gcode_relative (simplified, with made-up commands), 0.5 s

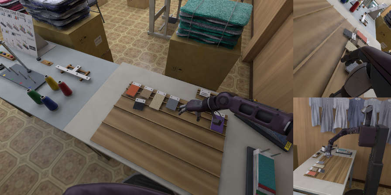R 470 -101 854, -2 0 -100, 19 98 -1, 77, tips 13 -6 104, 20 84 105, 5 85 106, -8 34 55, -18 32 50. Base. Head 15 54. Camera 122 17 1437, 56 15 -81, 26 -96 0

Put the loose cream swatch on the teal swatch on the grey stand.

G91 G1 X49.5 Y107.1 Z-14.7 A0.0 B0.0 C0.0 S77.4
